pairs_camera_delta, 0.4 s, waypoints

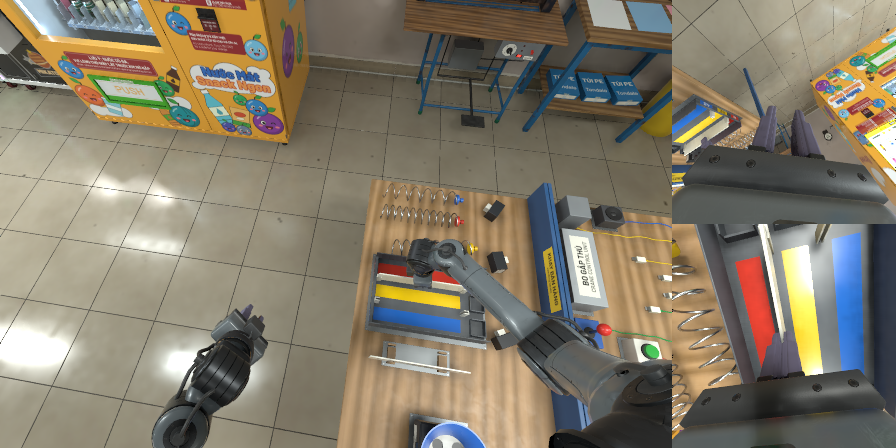R 274 176 1000, 26 46 85, -16 89 -43, 3. L -184 203 702, -4 -15 99, -63 -76 -14, 24. Base. Camera 1043, 0 -44 -90

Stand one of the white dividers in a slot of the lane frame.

R: position x=+0 y=+3 z=+5 rotation rx=+0.1 ry=+0.0 rz=+0.0 grip=+17 | L: position x=+0 y=+0 z=+0
